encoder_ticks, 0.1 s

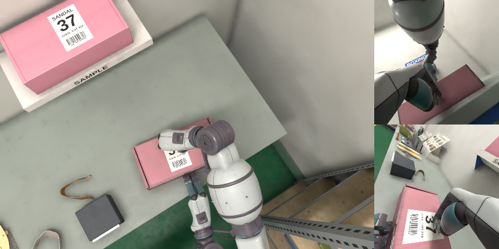R joints 16 31 12 97 63 -86 -58, 594 -434 105, 11 -1 -99, 59 80 6, 0, tips 18 53 151, 26 64 154, 6 61 153. L joints 28 -15 -88 64 -81 -76 102, 463 -436 45, 87 -15 -47, -46 9 -88, 0, tips 21 -50 152, 30 -65 154, 6 -63 154. Torso joints 568. Base. Camera 392 -375 1245, 21 -12 -97, -49 -87 0
2228,2406,2190,3154,2761,1074,1393,0,18,53,151,26,64,154,6,61,153,2367,1879,1041,2774,1130,1179,3214,0,21,-50,152,30,-65,154,6,-63,154,568,0,0,2048

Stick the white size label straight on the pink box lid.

2207,2407,2198,3172,2764,1074,1395,0,21,58,148,31,59,152,5,62,153,2368,1878,1042,2774,1130,1179,3213,0,22,-53,152,29,-62,154,6,-63,154,568,0,0,2048
